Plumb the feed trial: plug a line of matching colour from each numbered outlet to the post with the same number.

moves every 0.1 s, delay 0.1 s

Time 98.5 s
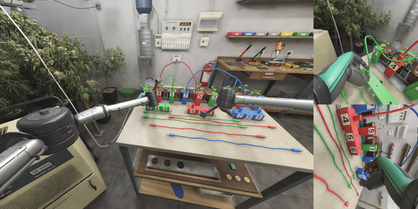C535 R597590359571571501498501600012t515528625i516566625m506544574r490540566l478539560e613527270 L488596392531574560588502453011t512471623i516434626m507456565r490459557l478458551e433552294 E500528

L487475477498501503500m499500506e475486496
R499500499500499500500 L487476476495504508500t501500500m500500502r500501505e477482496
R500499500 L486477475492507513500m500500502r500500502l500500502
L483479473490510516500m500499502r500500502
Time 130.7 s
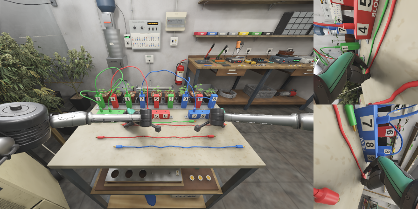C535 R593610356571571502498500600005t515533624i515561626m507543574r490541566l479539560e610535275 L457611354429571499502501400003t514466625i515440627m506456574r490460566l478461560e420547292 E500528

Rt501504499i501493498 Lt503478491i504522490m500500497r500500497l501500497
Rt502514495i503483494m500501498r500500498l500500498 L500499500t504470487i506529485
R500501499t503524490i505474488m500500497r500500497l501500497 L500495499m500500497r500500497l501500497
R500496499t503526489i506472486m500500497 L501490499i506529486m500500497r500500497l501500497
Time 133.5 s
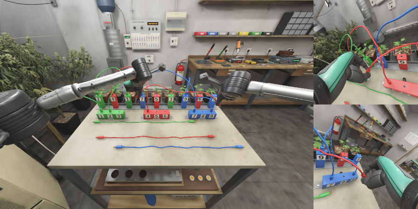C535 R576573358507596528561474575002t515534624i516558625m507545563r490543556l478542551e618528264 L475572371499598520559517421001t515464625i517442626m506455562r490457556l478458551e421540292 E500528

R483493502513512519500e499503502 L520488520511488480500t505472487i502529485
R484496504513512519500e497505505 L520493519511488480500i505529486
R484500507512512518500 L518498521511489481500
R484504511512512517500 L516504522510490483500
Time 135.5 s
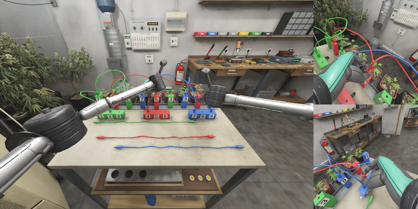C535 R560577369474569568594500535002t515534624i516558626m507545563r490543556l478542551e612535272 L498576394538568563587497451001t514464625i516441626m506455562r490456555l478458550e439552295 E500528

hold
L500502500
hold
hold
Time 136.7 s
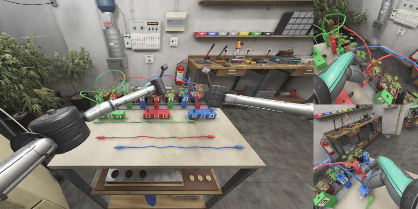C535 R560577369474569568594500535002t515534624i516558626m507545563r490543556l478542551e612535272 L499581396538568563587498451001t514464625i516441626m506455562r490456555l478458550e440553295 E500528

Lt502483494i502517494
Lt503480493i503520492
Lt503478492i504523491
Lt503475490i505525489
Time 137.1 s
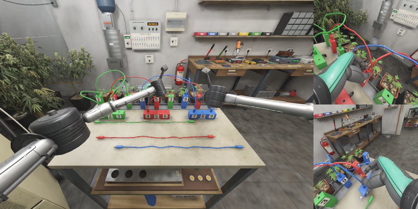C535 R560577369474569568594500535002t515534624i516558626m507545563r490543556l478542551e612535273 L499582396538567564587498451001t515464625i516441626m506455562r490456555l478458550e440554295 E500528

Lt503473488i505528487
L501504501t505463481i508537479m500500501l500500501
Rt503513496 L501505501t505461480i508538478
L501507501t506461479i508539477
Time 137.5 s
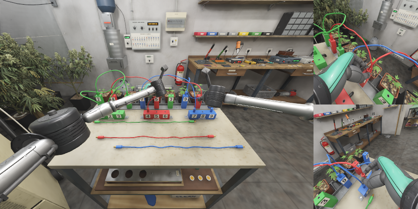C535 R560577369474569568594500535002t515534624i516558626m507545563r490543556l478542551e612535273 L499582396538567564587498451000t515464624i516442626m506455562r490456556l478458550e440554295 E500528

L501511501
L501512501
L501512500
L502513500
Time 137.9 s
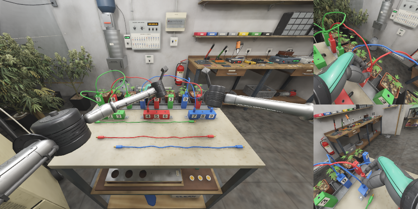C535 R560577369474569568594500535002t516534624i516558626m507545563r490543556l478542551e612535273 L499583396537567564587498451000t515463624i516441626m506455563r490456556l478458551e441554295 E500528

hold
hold
hold
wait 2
L502512499
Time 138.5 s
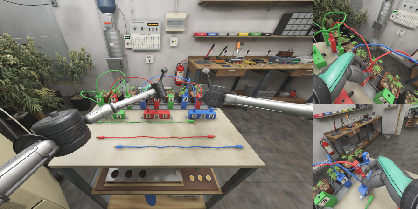C535 R560577369474569568594500535002t516534624i516558626m507545563r490543556l478542551e612535273 L499583396537567565587498451000t516463624i516441626m506455563r490456556l478458551e441555295 E500528

L502513498
L502514501
L502513504
L502509502
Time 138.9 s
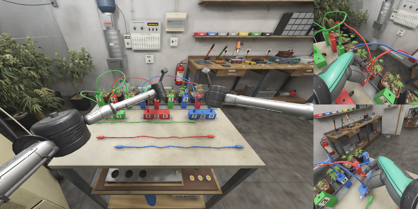C535 R560576369474569568594500535002t516534624i516558626m507545563r490543556l478542551e612535273 L499584396537567565587499451000t516462624i516441626m506455563r490456556l478458551e441555295 E500528

L502509501
hold
hold
hold
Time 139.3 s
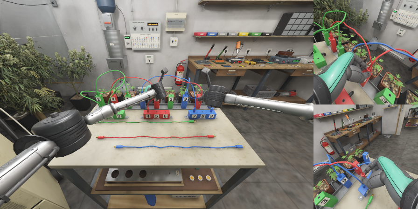C535 R560576369474569568594500535002t516534624i516558626m507545563r490543556l478542551e612535273 L499584396537567564587498451000t516462624i516441626m506455563r490456556l478458551e441555295 E500528

hold
L501504500
L500500500
L500499500
L500498500
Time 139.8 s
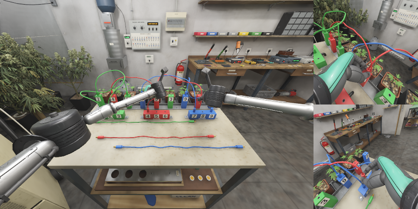C535 R560577369474569568594500535002t516534624i516558626m507545563r490543556l478542551e612535272 L499584395537567564587498451000t516462624i516441626m506455563r490456556l478458551e440555294 E500528

R500499500501500500500
Rt501513496 Lt504468485i507534483m500500499l500500499
Lt503476490i505527488m500499498r500500499
Lt502481493i504522492
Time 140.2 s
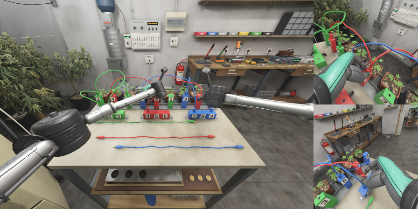C535 R560576369474569568594500535002t516534624i516558626m507545563r490543556l478542551e612535272 L499584395537568563587498451000t515463624i516441626m507455563r490456556l478458551e441555295 E500528

hold
Lt502478492i503524490m500501501
Lt502481493i502522491m500501502r500500501l501501501
Lt501492497i499512495m500502506r500503503
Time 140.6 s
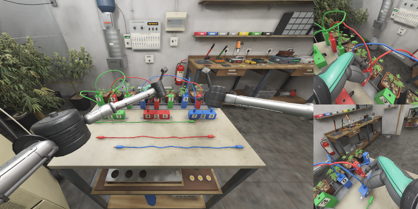C535 R560576369474569568594500535002t515534624i516558626m507545563r490543556l478542551e612535272 L499584395537568563587498451001t515463625i520441627m507455562r490457555l477458550e440555295 E500528

L500500500t500504499i493498498m500500508r500504506l501501506
Lt500509500i490492499m500501510r500502507l501502508
Lt502509500i495492499
Lt502508500i497493499m500500502r500500503
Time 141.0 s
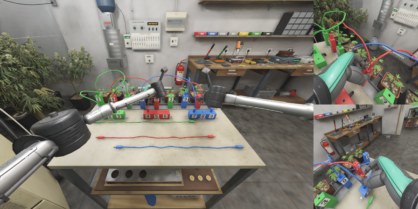C535 R560577369474569568594500535002t515534624i516558626m507545563r490543556l478542551e612535272 L499584395537568563587498451007t514469624i516437625m507456572r490460562l479460557e440555295 E500528

L498497496t501505500i499498500m500500501r500500502l500500502e495496501
L494490490r500500502
R492500498 L490484483r500500502
R478500494 L487479476t500499500
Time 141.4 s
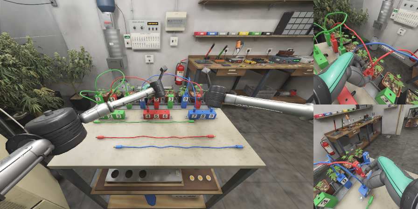C535 R560577369474569568594500535002t515534624i516558626m507545563r490543556l478542551e612535272 L497581393537568564587498451015t515475624i515433625m507456574r490460565l478461560e438554294 E500528

R466500492 L484480468499501502500t499498500
R461501491 L482482460497502505500e466493493
R461501491 L481485454496504507500e465492491
R462501491 L481486450495504508500t500499500e465493489
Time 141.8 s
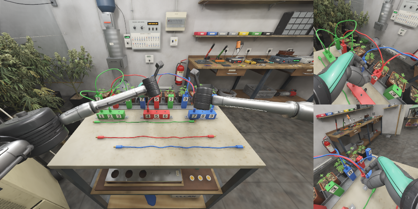C535 R547577366474569568594500535002t515535624i516558626m507545563r490543556l478542551e607535278 L491573379536570562586501449013t515473624i515433625m507456574r490460566l478461560e426552292 E500528

R463501491 L477489450495504508500i500501500e465494487
R463501491 L472491453494505509500e465492485
R463501492 L464496462492506512500
R463501492 L456502474490508516500
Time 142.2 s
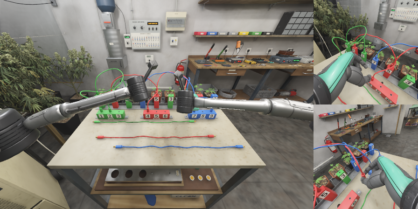C535 R532577362474569568594500535002t515535624i516558626m507545563r490543556l478542551e598535285 L481569359531578554582507443012t515473624i515434625m507456574r490460566l478461560e412549287 E500528

R464502493e473499515 L450508485489510518500
R465503494e472499514 L447511492489511519500
R469505498e472498512 L446512495489510519500
R473509503e474496510 L447513496489509518500
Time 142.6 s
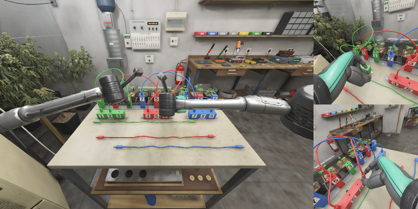C535 R518578360474569568594500535002t515535624i516558626m507545563r490543556l478542551e586535292 L461573353516591539570517431012t515473624i515434625m507456574r490460566l478461560e397546277 E500528

R479511508e476495508 L450511497490509517500
R486514511 L453512496490509516500
R490513513 L458509497492508515500
R493513512 L464509497493507513500
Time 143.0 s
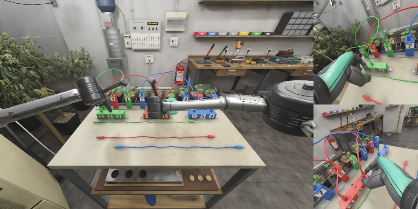C535 R510583362475569568594500535002t515535624i516558626m507545563r490543556l478542551e576535295 L442577351501597526558521421012t515473624i515434625m507456574r490460566l478461560e387544267 E500528

R494511510 L469508498494506511500
R495509509 L474507498495505509500
R497506506 L482505498496503506500
L491502499498501503500
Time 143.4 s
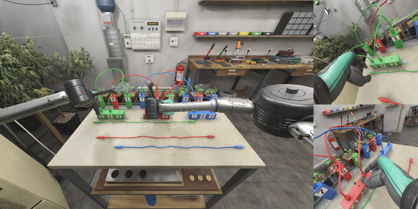C535 R507588367475569568594500535002t515535624i516558626m507545563r490543556l478542551e572537296 L427581349486598517546522414012t515473624i515434625m507456574r490460566l478461560e383543260 E500528

R500500500
hold
hold
hold
R491501502499500498500
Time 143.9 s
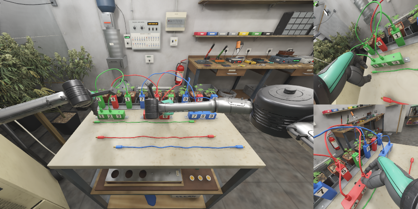C535 R507588368474569568594500535002t515535624i516558626m507545563r490543556l478542551e571538296 L425581349485598516545521413012t515473624i515434625m507456574r490460566l478461560e382543259 E500528

R483503503499500497500
R480505504499500496500
R484506504
R492507504500500498500t501512497i503486495
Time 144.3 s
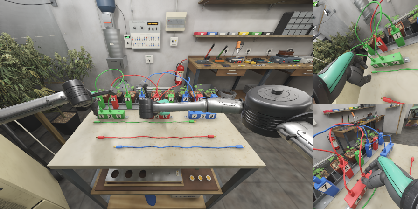C535 R503589369476570567594498535002t515535624i516558626m507545563r490543556l478542551e565539297 L426581349485598516545521413012t515473624i515434625m507456574r490460566l478461560e382543259 E500528

R499507504
R501505502
hold
R500500500
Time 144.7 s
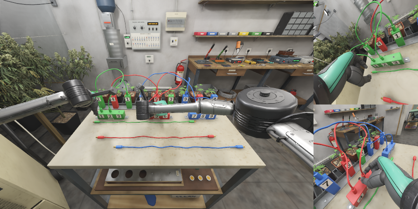C535 R500592370478571567593495535002t515534624i517558626m507545563r490543556l478542551e561540298 L426581349485598516545521413012t515473624i515434625m507456574r490460566l478461560e382543259 E500528

hold
hold
R501501499
R501502499
R500503500
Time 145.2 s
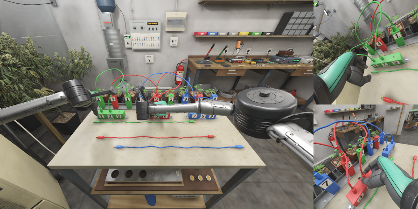C535 R500593370478571567593496535002t515534624i517558626m507545563r490543556l478542551e562540298 L426581349485598516545521413012t515473624i515434625m507456574r490460566l478461560e383543259 E500528

R500503501
R500505500
R500506500
hold
